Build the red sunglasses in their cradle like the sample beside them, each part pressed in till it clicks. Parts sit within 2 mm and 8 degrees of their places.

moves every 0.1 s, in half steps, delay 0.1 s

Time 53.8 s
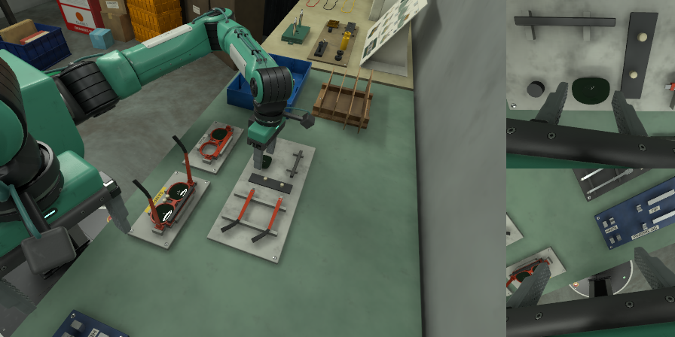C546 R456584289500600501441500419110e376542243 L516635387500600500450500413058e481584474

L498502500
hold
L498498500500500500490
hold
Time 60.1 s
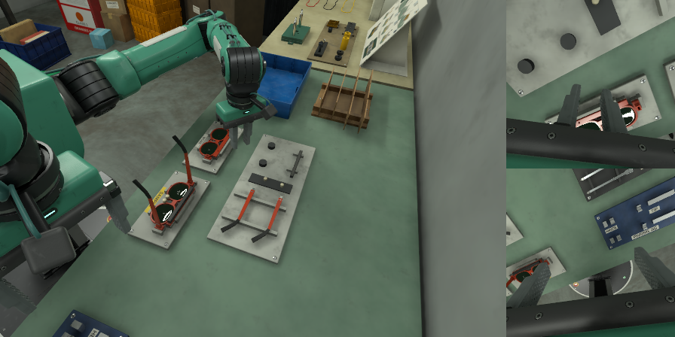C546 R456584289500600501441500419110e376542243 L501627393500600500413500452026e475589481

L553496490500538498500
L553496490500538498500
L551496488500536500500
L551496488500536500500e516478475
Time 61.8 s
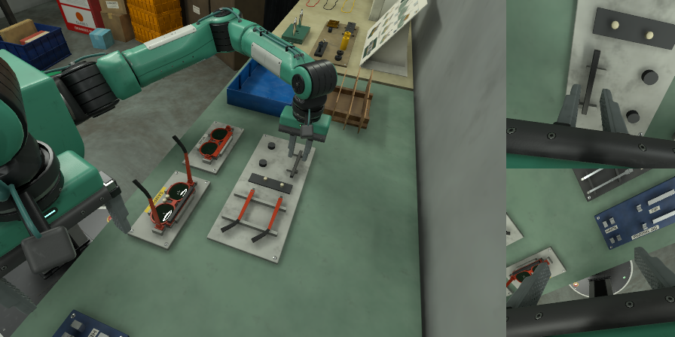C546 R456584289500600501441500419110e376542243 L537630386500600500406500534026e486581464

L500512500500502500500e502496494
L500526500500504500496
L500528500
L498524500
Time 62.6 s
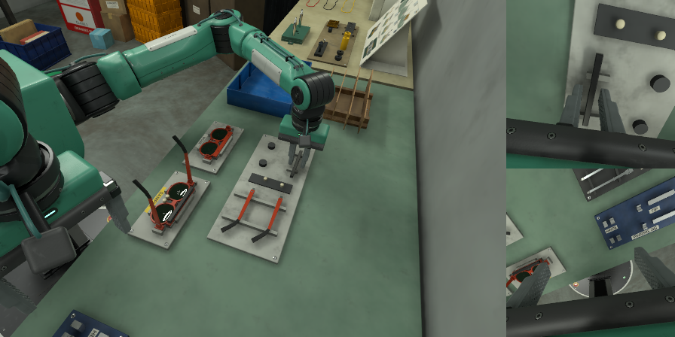C546 R456584289500600501441500419110e376542243 L538636386500600500406500535022e487582465

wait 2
L496498500
L496494500
L496472500
L490450503
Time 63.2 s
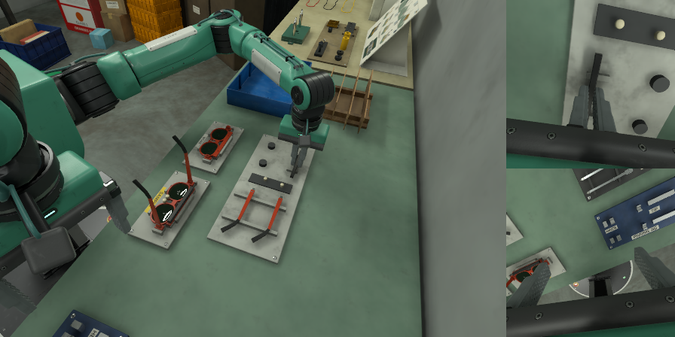C546 R456584289500600501441500419110e376542243 L538636386500600500406500535008e487582465

L461446513
L430460522
L409478529e468514550
L403492532e466522551
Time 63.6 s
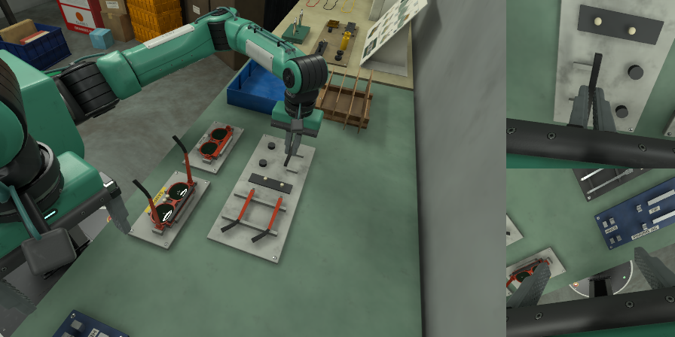C546 R456584289500600501441500419110e376542243 L530627389501600500406501535008e484582469

L401498532e464530553
L401500532
L399500532
L399500532
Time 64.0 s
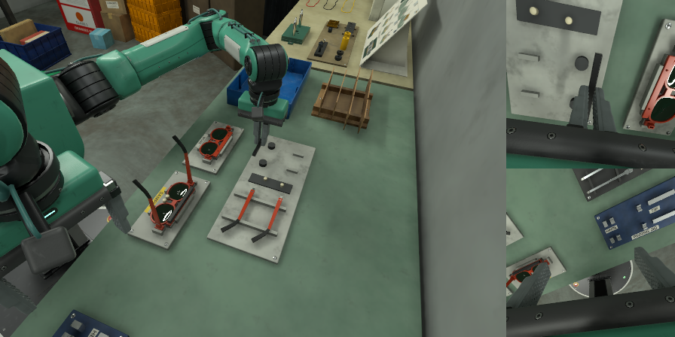C546 R456584289500600501441500419110e376542243 L511626395501600500406501535008e476588480

L403502530
L414506527500498502500
L440518519
L469526510
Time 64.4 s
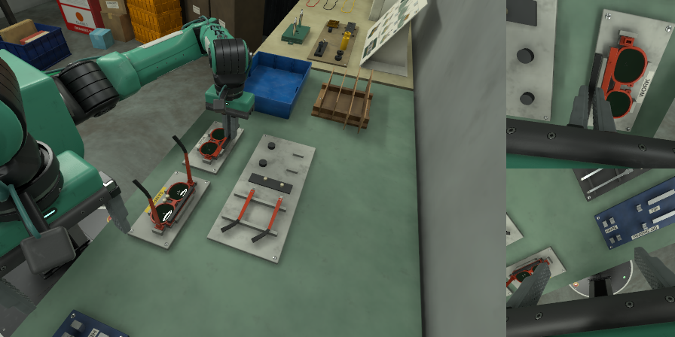C546 R456584289500600501441500419110e376542243 L491627402501600500406501535008e468597488

L490520501
hold
hold
L498498500
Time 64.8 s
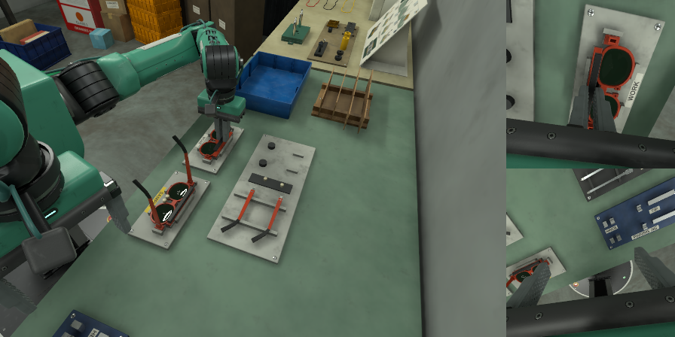C546 R456584289500600501441500419110e376542243 L488631403500600500406500534008e466599490

hold
hold
hold
L498500500
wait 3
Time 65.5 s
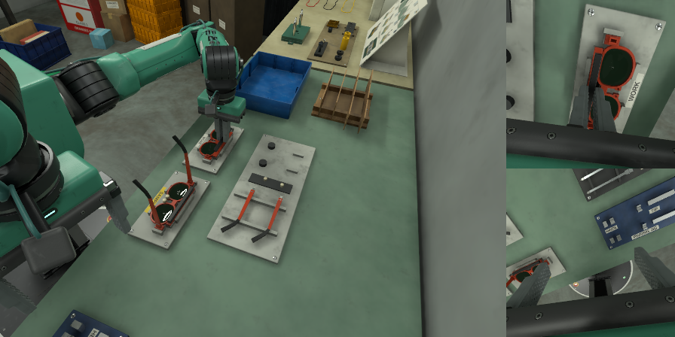C546 R456584289500600501441500419110e376542243 L488631403500600500406500534008e466600490

L498504500500502500500
L498510500
L498512500
L498510500
L498508500
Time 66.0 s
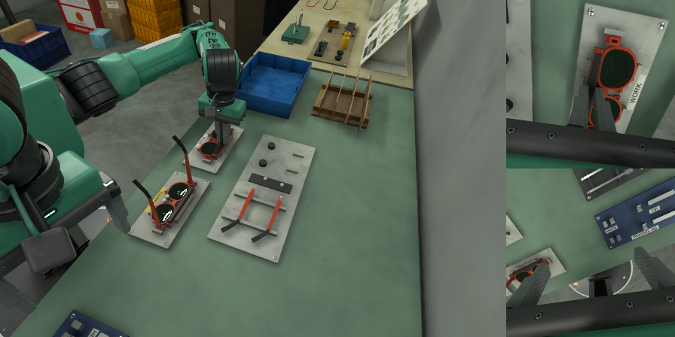C546 R456584289500600501441500419110e376542243 L488633403500600500406500535008e466600490

L498508500
L498512500
L498514500
L498516500
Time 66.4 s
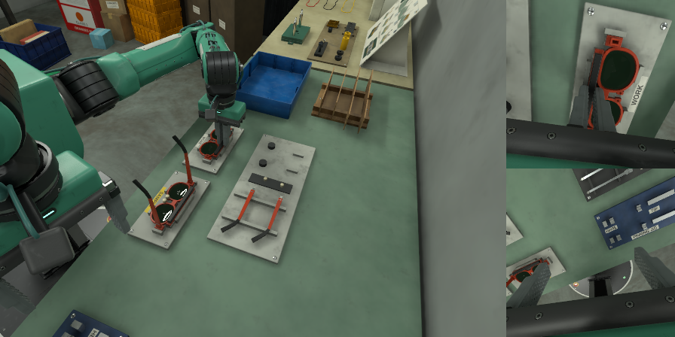C546 R456584289500600501441500419110e376542243 L488634403500600500406500535008e466600491

hold
hold
L498508500
L498504500500500500515
L498502500
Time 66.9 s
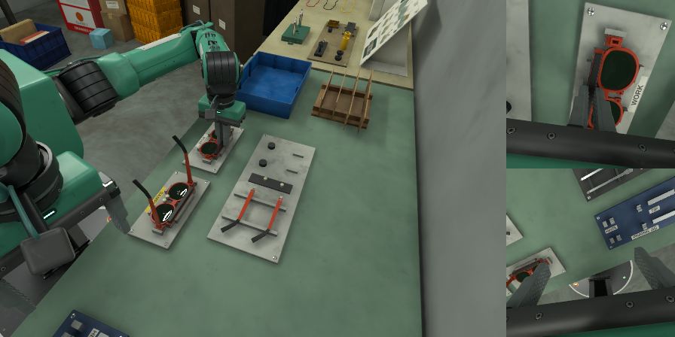C546 R456585289500600501441500419110e376542243 L488634403500600500406500535008e466600491

L498500500500500500500
hold
L498494500
L500474498
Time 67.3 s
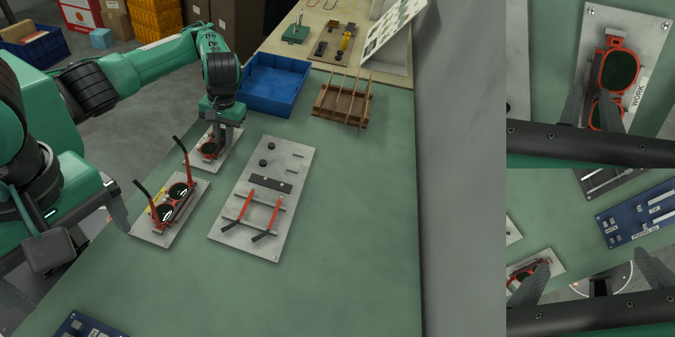C546 R456584289500600501441500419110e376542243 L488635403500600500406500535023e466601491

L507456491500500500504
L525458468
L546472448500498500500e546440452
L560486435
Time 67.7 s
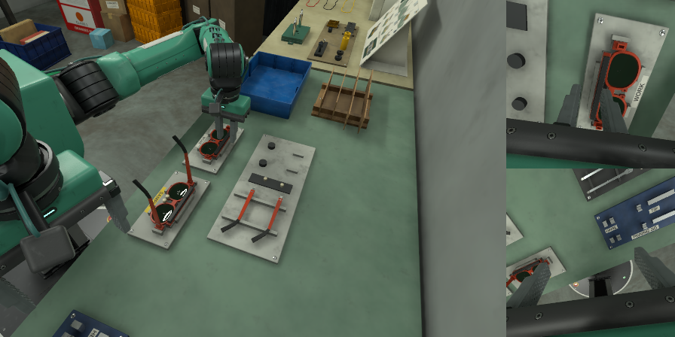C546 R456584289500600501441500419110e376542243 L492628399500600500406500535027e469596488

L564492431
L564498431
L564498431500498498500e544452433
L562498431e542458429
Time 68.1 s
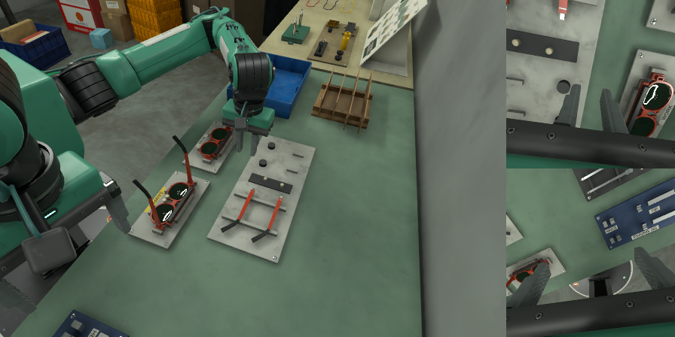C546 R456584289500600501441500419110e376542243 L506627384499600501406499534027e480584475

L558500434e535464435
L540516455
L520526478
L506520495
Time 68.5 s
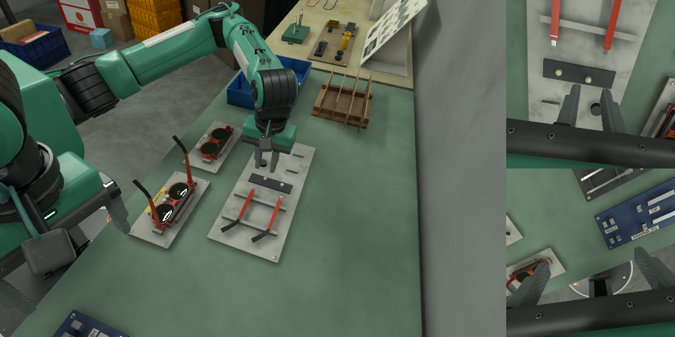C546 R456584289500600501441500419110e376542243 L516629373499600501406499534027e487577462

L500506498
hold
hold
L496512498
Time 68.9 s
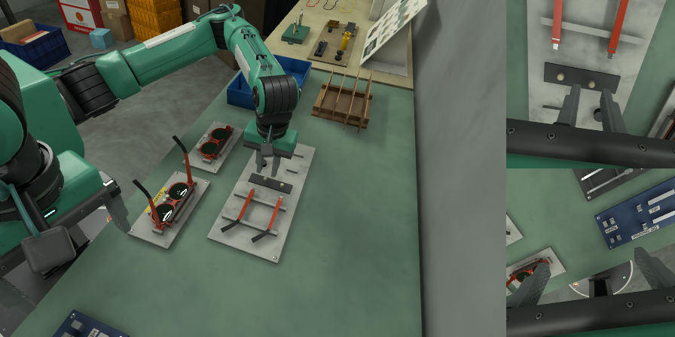C546 R456584289500600501441500419110e376542243 L517631373500600501406500534027e487578461

L494526498500500500496
L494530498
L496524498
hold
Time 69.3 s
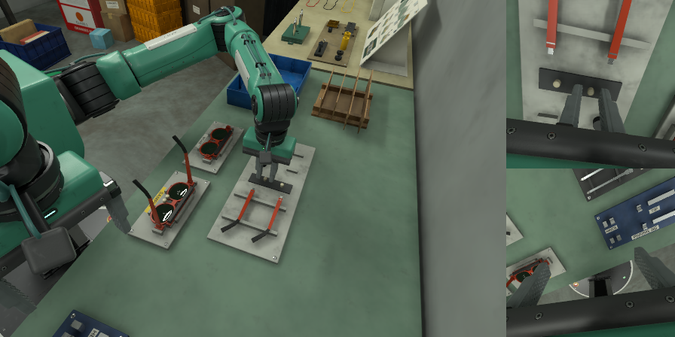C546 R456584289500600501441500419110e376542243 L516636372500600501406500534023e488579461

L498502500
L498498500
L498498500498500500478
hold
hold
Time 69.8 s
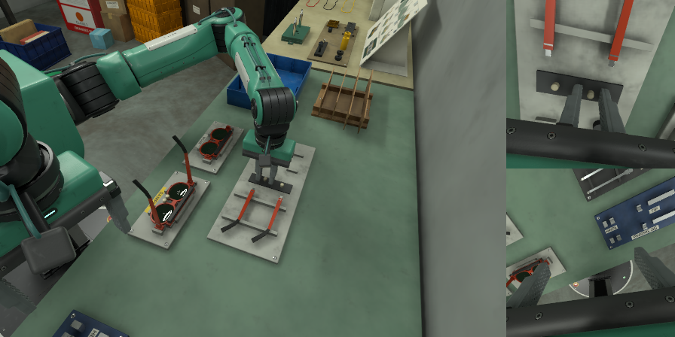C546 R456584289500600501441500419110e376542243 L516637372500600500406500534021e488580461

hold
L498484500
L496460502
L483444513e491486507
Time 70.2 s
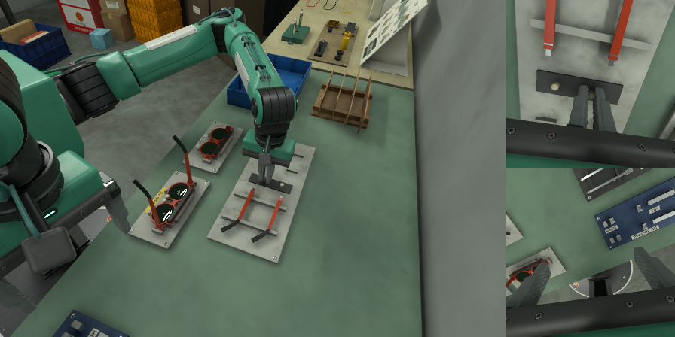C546 R456584289500600501441500419110e376542243 L516637372500600500406500534008e488580461

L461448535e479496530
L441466555e468512554
L428484566
R498498500 L426496568
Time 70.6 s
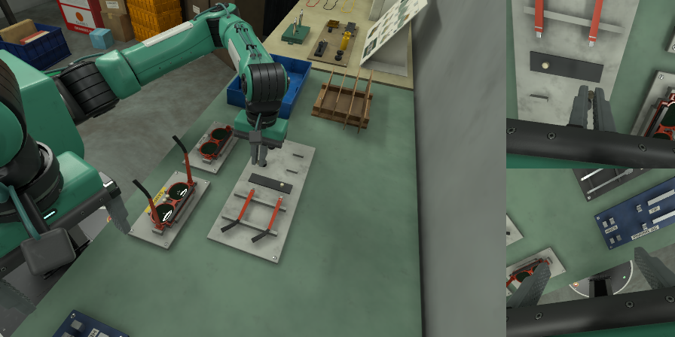C546 R456584289500600501441500419110e376542243 L510627379500600499406500534008e483580468

L424498570502502500500
L424500570
L424500570
L426502568
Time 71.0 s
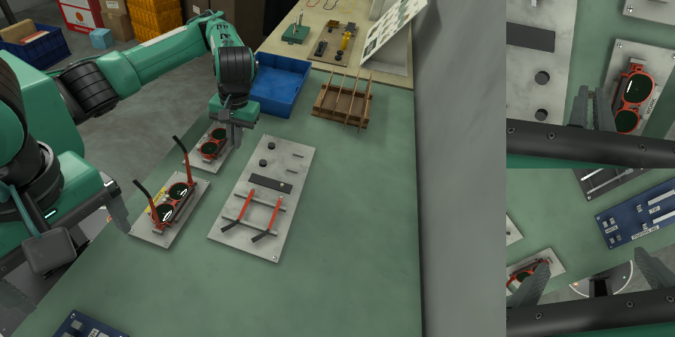C546 R456584289500600501441500419110e376542243 L494626393501600500406501535008e474590482

L428502566
L444510552
L467524529502502502500
L487526511
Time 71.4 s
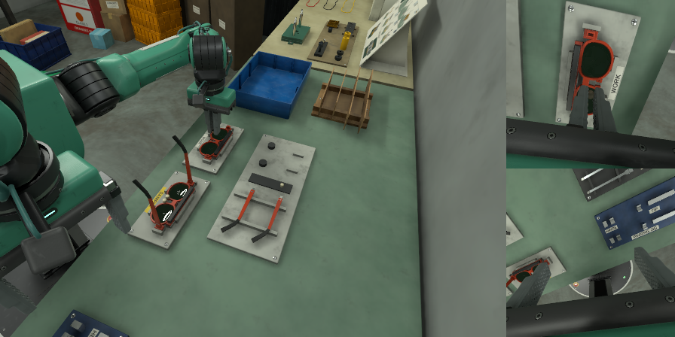C546 R456584289500600501441500419110e376543243 L481627406501600500406501534008e463603493

hold
hold
hold
hold
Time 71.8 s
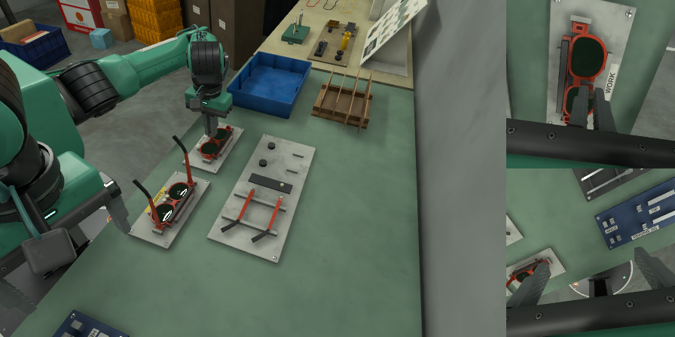C546 R456584289500600501441500419110e376543243 L479631408500600501406500535008e461605494

L498504498
L498510498498498500500
L498510500
L498508500
L498508500
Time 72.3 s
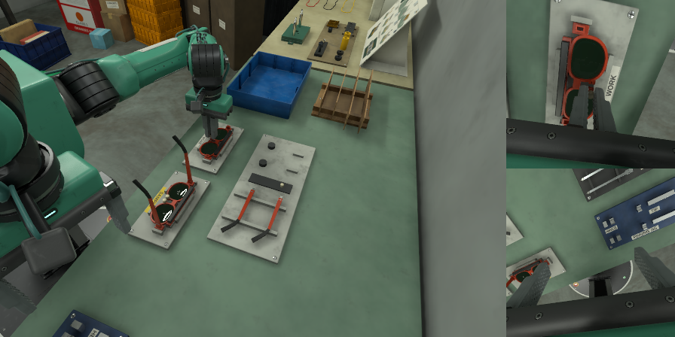C546 R456584289500600501441500419110e376543243 L479633408500600500406500534008e460606494

L498510500
L498510500
L498512500
hold
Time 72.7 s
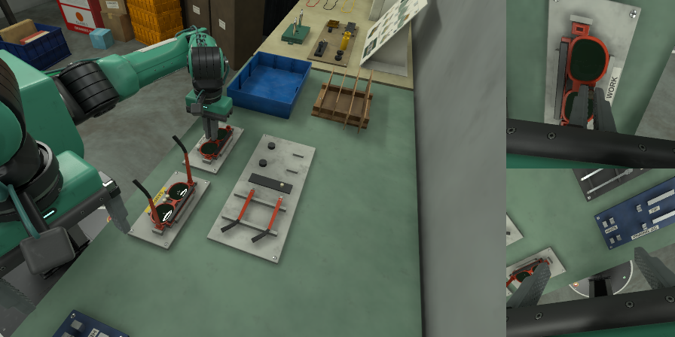C546 R456584289500600501441500419110e376542243 L479634408500600500406500534008e460606495

hold
L496504500
L496500500502500500514
L496498500
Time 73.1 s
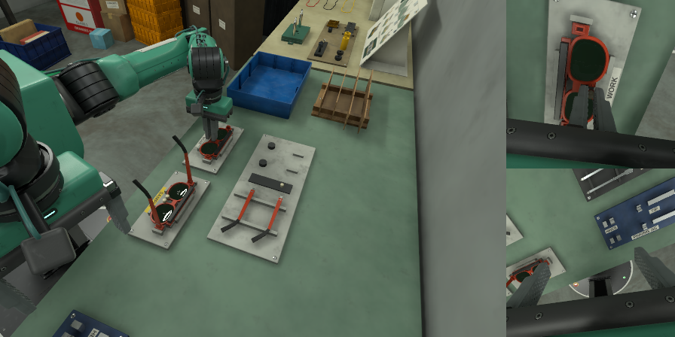C546 R456584289500600501441500419110e376543243 L479634408500600500406500534008e460606495

hold
hold
L500492498
L504470494
